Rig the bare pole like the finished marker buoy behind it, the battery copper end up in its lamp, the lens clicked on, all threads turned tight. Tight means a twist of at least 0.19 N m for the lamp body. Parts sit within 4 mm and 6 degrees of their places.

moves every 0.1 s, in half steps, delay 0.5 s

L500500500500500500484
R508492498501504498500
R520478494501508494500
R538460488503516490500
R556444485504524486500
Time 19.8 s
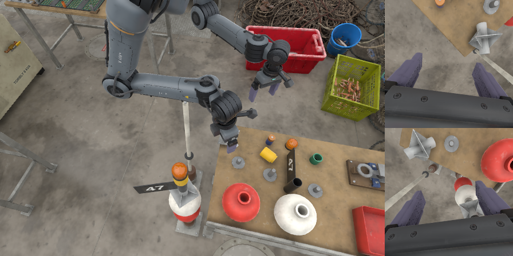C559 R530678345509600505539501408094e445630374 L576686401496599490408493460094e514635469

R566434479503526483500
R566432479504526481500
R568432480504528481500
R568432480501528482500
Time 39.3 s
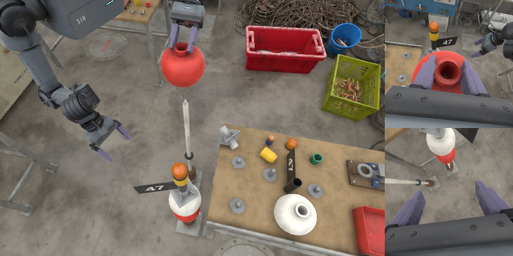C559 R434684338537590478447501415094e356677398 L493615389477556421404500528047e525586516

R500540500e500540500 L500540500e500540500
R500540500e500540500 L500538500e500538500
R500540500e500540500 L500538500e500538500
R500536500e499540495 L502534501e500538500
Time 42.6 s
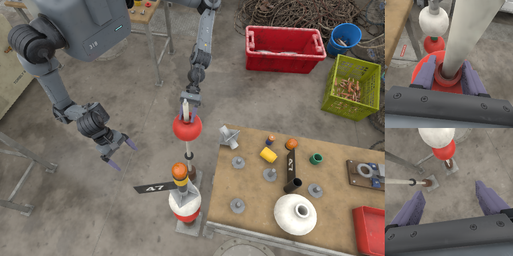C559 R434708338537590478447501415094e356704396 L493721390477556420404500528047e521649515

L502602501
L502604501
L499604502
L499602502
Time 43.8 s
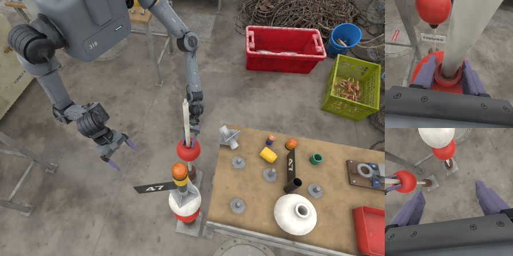C559 R434708338537590478447500415094e356704396 L492787390477556420404500528047e495684490

L502504501501500498531
hold
hold
L500502500
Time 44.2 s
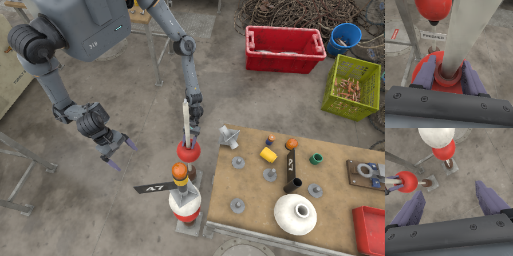C559 R434708338537590478447501415094e356704396 L492790390477555420404500528047e490687486

hold
R500500500
L502500504
L506494520
L515488542
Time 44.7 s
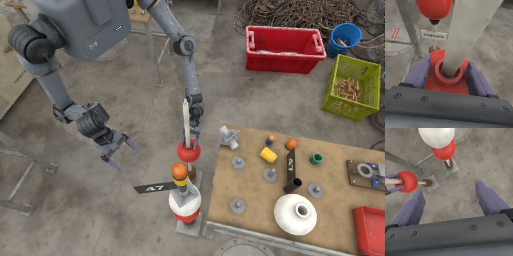C559 R434708338537590478447501415094e356704396 L493791391477556420404500528072e490687486

L531480568500498500500
L545470581500494500488
L561462574500488500500
L572456560502484501500
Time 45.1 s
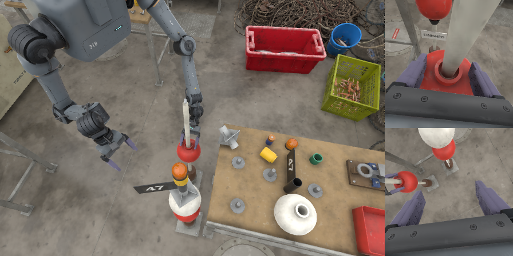C559 R434708338537590478447501415094e356704396 L493791391477556420404501528078e491687487

L578452552502482501500
L582452550502480501500
L581454551502480501500
L581454551503480499500
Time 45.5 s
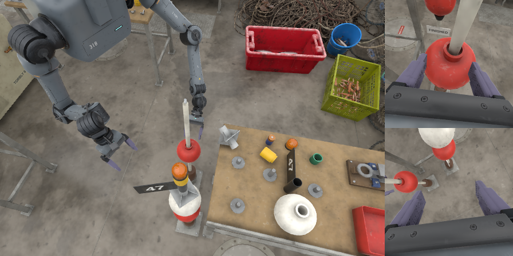C559 R434708338537590478447501415094e356704396 L500785406481556420403501524078e499683501

L582452550501480498500e519454546
L582452550500480500500e515456544
L581452551502480501500
L581452551502480501500
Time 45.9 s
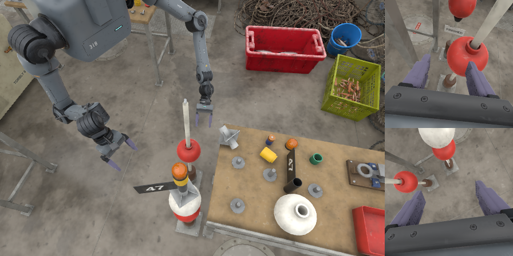C559 R434708338537590478447501415094e356704396 L517775418492558419400500510066e506674516

L581454551503480499500
L581452551503480499500
L581452551502480501500
L582452554502480501500
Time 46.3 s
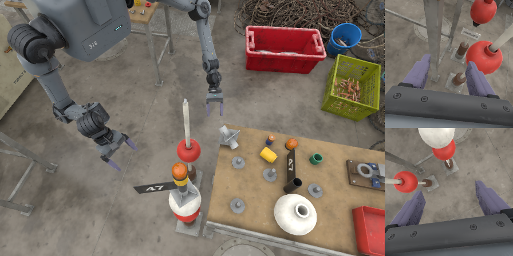C559 R434708338537590478447501415094e356703396 L535764430505559419400500494066e510664527

L580452553502480501500
L581452551502480501500
L581452551502480501500
L580452553503480499500
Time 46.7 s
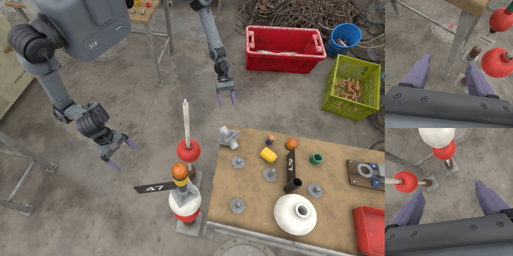C559 R434708338537590478447501415094e356703396 L553754442517560422402500479066e511655537

L580452553503480499500
L577454551502482501500
L562462540502484501500
L545472530502488501500
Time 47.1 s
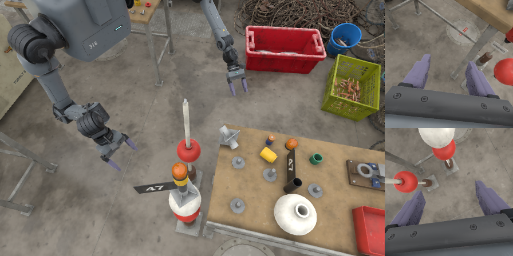C559 R434708338537590478447501415094e356703396 L571743454528561426407500464066e511648543

L522486513500494500500
hold
L500502500
hold
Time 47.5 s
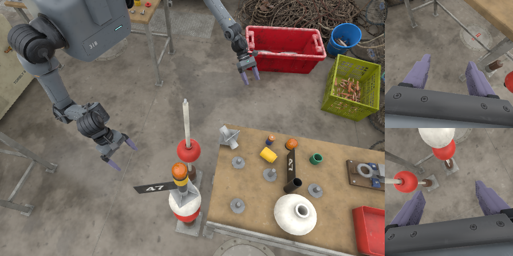C559 R434708338537590478447501415094e356703396 L588733466538563432413500451066e511642547

B501501499
B502504495
B503511488
B505520479
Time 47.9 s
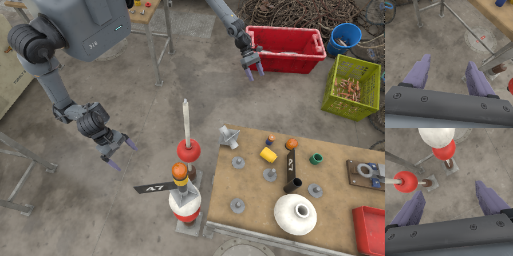C559 R434708338537590478447501415094e356703396 L592730469541563434415500447066e511641548

L502498504 B507529470
B510537462
B512544455
B514549449
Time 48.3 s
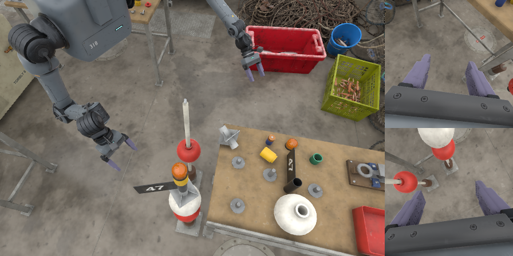C559 R434708338536590477446500416094e356703397 L593730468540563433414500448066e512641547

B516554443
B517558439
B518562435
B519564432
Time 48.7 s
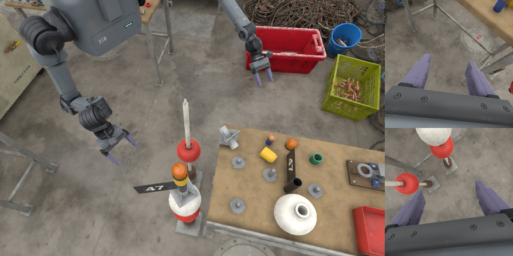C559 R433708344534590474438501421094e361703408 L604730457533563430410500457066e529641545

B520566430
B520566431
B520565432
B519562434
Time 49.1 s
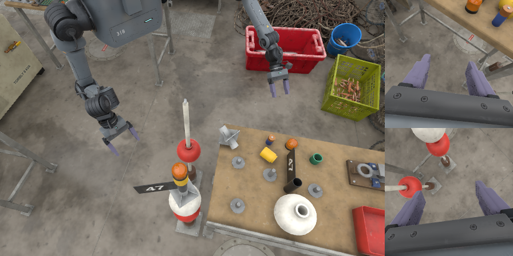C559 R432708353529590468425501434094e373703429 L621730434520563425403500474066e562641535

B518559437
B517556441
B515551447
B512544453
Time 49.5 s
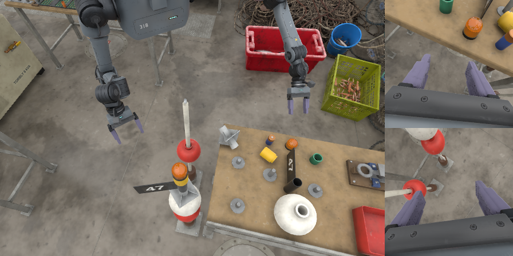C559 R435708365522590463413501451094e392703451 L636730404504563422400500495066e599641515

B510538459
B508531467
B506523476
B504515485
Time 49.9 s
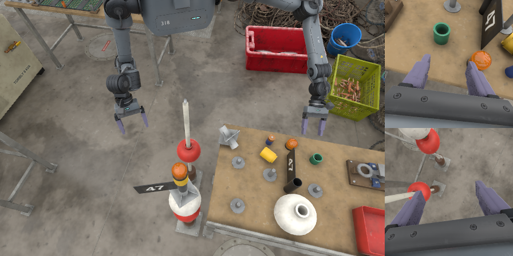C559 R438708375514590460405501468094e413703468 L644730374489563423401500514066e629641490

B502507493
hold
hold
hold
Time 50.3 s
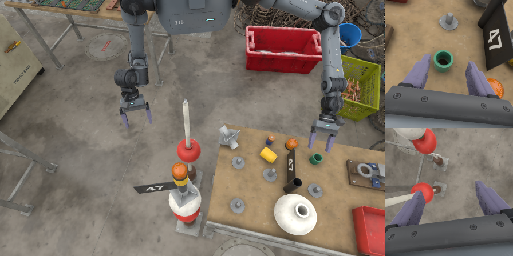C559 R441708380509590458402501480094e429703476 L645730356480563425403500526066e645641470

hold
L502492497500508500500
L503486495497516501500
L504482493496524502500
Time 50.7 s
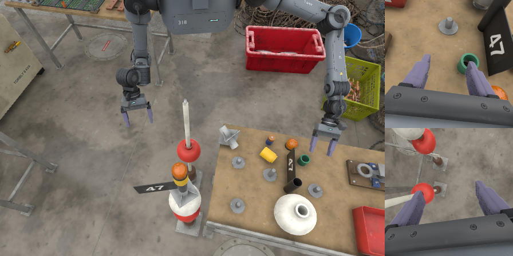C559 R442708381508590458402501482094e432703478 L645730353479563425404500528066e649641466

L504482493496530502500
L500486493495534501500
L489492496495534504500
L464502502495534504500
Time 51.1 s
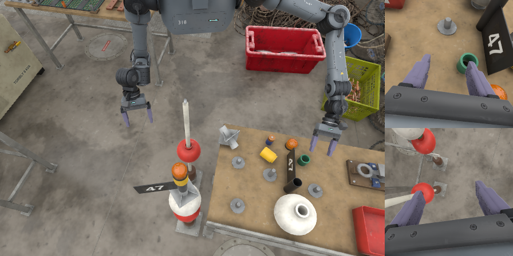C559 R442708381508590458402501482094e432703478 L645729352476563426405500531066e649641465

L446512507495532504500
L450516509496526502500
L464512506499518502500
L482506503499510502500
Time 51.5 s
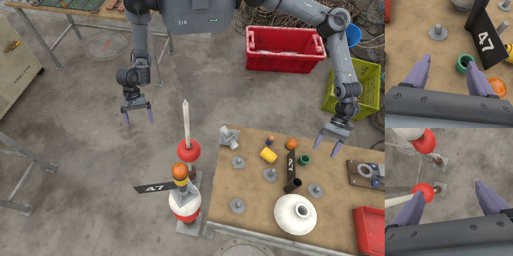C559 R442708381508590458402501482094e432703478 L646726351458559431415500552066e647641461

hold
hold
hold
hold
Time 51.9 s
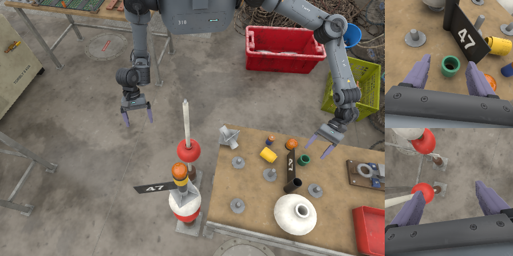C559 R442708381508590458402500482094e432703478 L636728352443556441428500570066e644644455

hold
hold
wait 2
L491510495
L484522488
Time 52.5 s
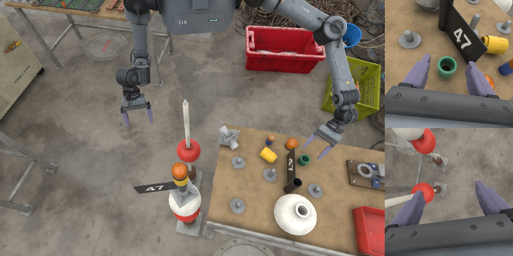C559 R442708381508590458402501482094e432703478 L634728353440556442430500572066e643644453

L478534482
L478542482
L483540485501500498500
L489530491
L496516495
hold
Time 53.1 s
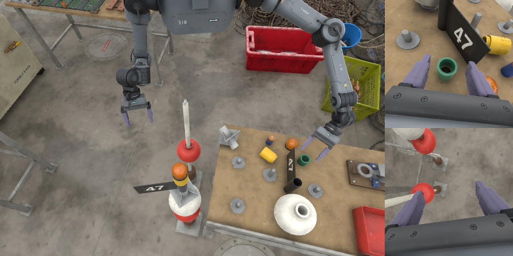C559 R442708381508590458402501482094e432703478 L632732351440555442430500572066e642646452

hold
L500500500
L500500500500500500460
L500500500500500500460
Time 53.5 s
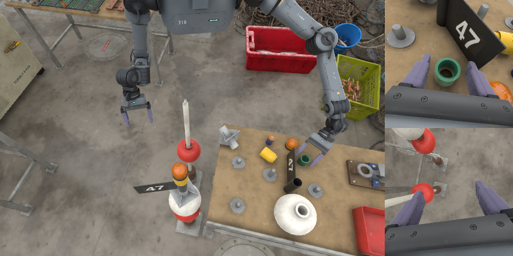C559 R442708381508590458402500482094e432703478 L629739348441556442430500572066e637652446

L500500500500500500460
hold
L500500500500500500460
L500500500500500500490
L500496500500500500490
L500478500500500500490
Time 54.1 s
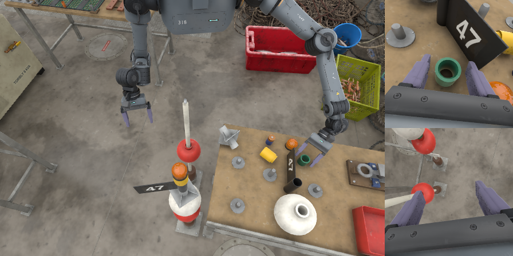C559 R442708381508590458402501482094e432703478 L629739348441556442430500572065e636653446

L504454498
L513430489
L519416481
L512420472
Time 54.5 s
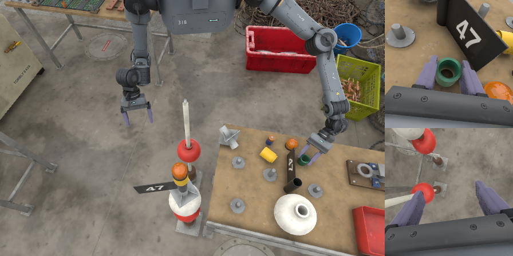C559 R442708381508590458402501482094e432703478 L629739348441556442430500572042e636653446

L494432471
L456440488500502500500
L426446511500502500500
L412454526
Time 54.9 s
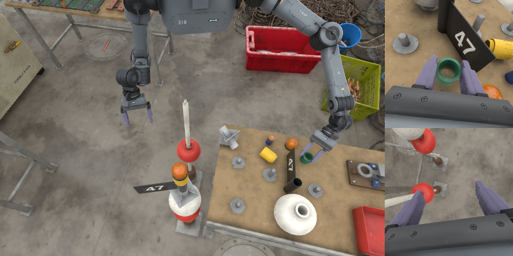C559 R442708381508590458402501482094e432703478 L630730347441556442430500572042e640646448

L409460531501502503500
L406462532
L406464532
L406468536500502500500
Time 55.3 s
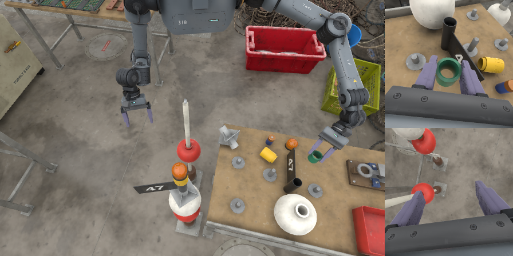C559 R442708381508590458402501482094e432703478 L628714342441556443431500572042e643638449

L406470539
L407470537
L407470537500502500500
L406470536
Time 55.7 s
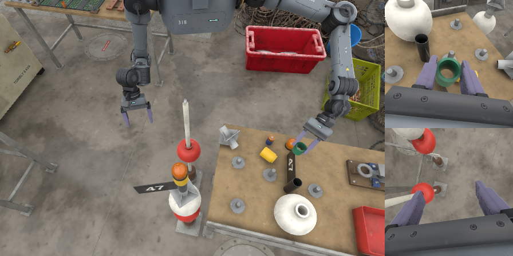C559 R442708381508590458402501482094e432703478 L608705348440556443431500572042e648633459

L406470536e498496492
L407472537e497494486
L407470537499502502500
L406470539
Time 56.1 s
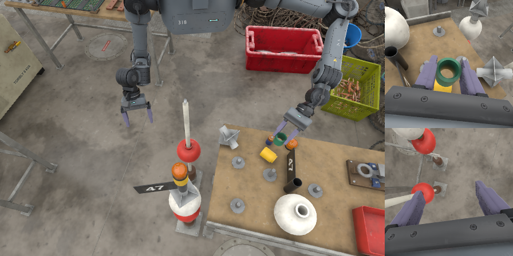C559 R442708381508590458402501482094e432703478 L587698356440556443432500573042e650631463

L407472537502502501500
L406470536
L406470536500502500500
L407470537
